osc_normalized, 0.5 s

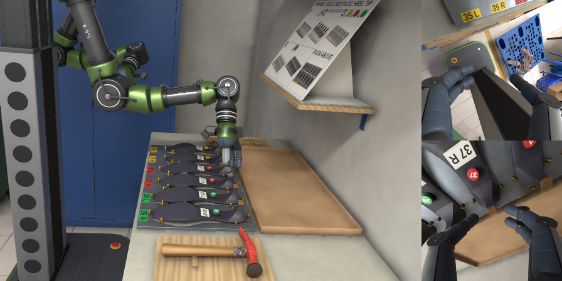R 569 -313 875, 26 4 -97, 37 92 13, 42, tips 0 -30 146, 12 29 146, -12 29 147. L 197 27 961, -3 -42 -91, -43 -81 39, 58, tips 0 39 146, 12 -37 147, -12 -37 147. Base. Camera 369 -1323 1321, 12 94 -33, 99 -9 9

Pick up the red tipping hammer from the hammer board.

[-0.063, -0.611, 0.070, -0.039, 0.114, 0.168, 0.33, 0.000, 0.000, 0.000, 0.000, 0.000, 0.000, 0.000, 0.000, 0.000, 0.001, 0.000, 0.000, 0.000, 0.000, 0.000, 0.08, 0.000, 0.000, 0.000, 0.000, 0.000, 0.000, 0.000, 0.000, 0.000, 0.000, 0.000, 0.000]
